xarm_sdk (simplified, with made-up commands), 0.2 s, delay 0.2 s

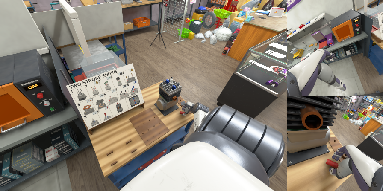R 308 -672 30, 23 13 -97, 48 -88 0, 32, tips 15 24 125, 24 70 125, 7 71 126, -10 40 66, -21 39 59. L 395 467 514, 0 -17 -98, -100 -1 0, 96, tips 15 12 123, 21 -106 124, 4 -106 125, -13 -107 122, -28 -104 102. Base. Head -44 47. Camera 107 -55 824, 49 -48 -73, -70 -72 0
right.set_servo_cartesian([308.1, -672.2, 29.7, -180.0, -15.1, 28.8])
right.set_gripper_position(282)
right.move_thumb(14.8, 23.8, 124.6)
right.move_index(23.6, 70.4, 125.2)
right.move_middle(6.8, 70.7, 125.8)
right.move_ring(-9.8, 40.5, 66.3)
right.move_little(-21.1, 39.5, 59.4)
left.set_servo_cartesian([395.0, 466.6, 514.2, -180.0, -10.0, -89.7])
left.set_gripper_position(850)
left.move_thumb(15.0, 12.0, 123.1)
left.move_index(21.1, -105.6, 124.2)
left.move_middle(4.0, -106.2, 125.3)
left.move_ring(-12.6, -106.9, 121.5)
left.move_little(-28.2, -104.4, 102.2)
base.move(0.0, 0.0, 0.0)
head.move(-44.1, 46.9)

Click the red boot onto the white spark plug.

right.set_servo_cartesian([309.8, -674.8, 16.5, -180.2, -15.1, 28.5])
right.set_gripper_position(283)
right.move_thumb(14.9, 23.6, 124.6)
right.move_middle(6.7, 70.7, 125.8)
right.move_ring(-9.9, 40.7, 65.4)
right.move_little(-21.7, 39.5, 58.9)
left.set_servo_cartesian([395.0, 466.4, 514.2, -180.0, -10.0, -89.7])
base.move(0.0, -0.1, 0.0)
